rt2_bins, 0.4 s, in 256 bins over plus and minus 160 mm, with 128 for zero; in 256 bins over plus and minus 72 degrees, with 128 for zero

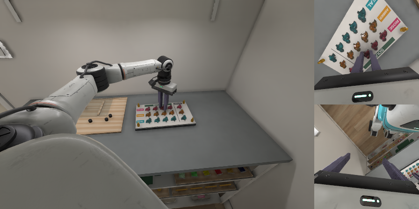R 292 -231 383, 0 0 -100, 0 100 0, 128. L 550 399 34, 1 0 -100, -14 99 0, 23. Base. Head 43 39. Camera 133 58 487, 57 53 -63, 68 -73 0

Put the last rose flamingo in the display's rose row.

0 128 128 128 128 128 128 0 128 128 127 128 128 128 179 128 128 128 128 128
